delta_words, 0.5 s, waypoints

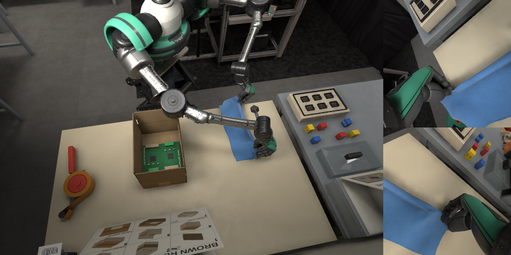R 294 871 411, -30 95 -6, 94 31 16, 0, tips 22 45 122, 24 60 126, 4 55 125, -12 51 121, -27 54 109. L 252 873 678, -30 95 -5, -94 -30 -16, 0, tips 13 -45 124, 22 -53 126, 1 -52 126, -13 -47 122, -28 -49 109. Base. Camera 1711, 0 86 51, 100 0 0

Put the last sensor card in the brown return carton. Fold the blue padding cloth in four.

R right 3 down 1 open 18t491482502i496504499m500510501r500514500l499511500 L right 5 down 2 tipaway 0 open 4t503511500i499495499m503493499r500489500l500489500
